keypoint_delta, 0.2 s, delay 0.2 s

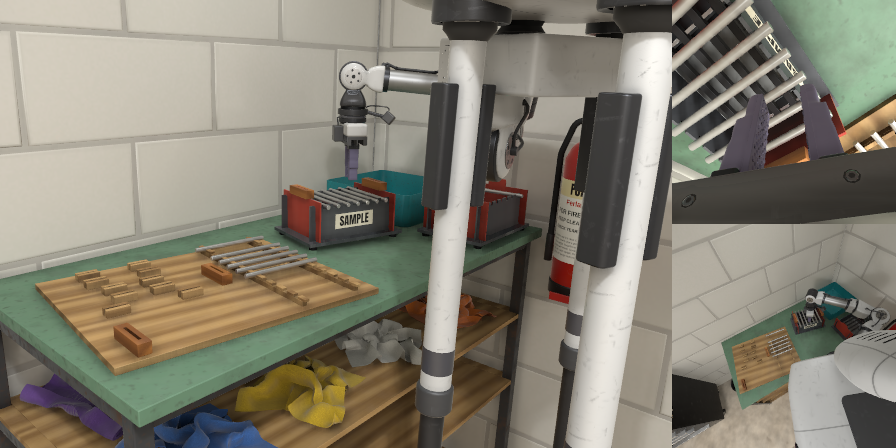R 41 242 1367, 0 100 1, 19 0 -98, 26. Base. Camera 413, 1 26 97, 100 -2 0

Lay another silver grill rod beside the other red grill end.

R390500461490501496511500502 B500500500
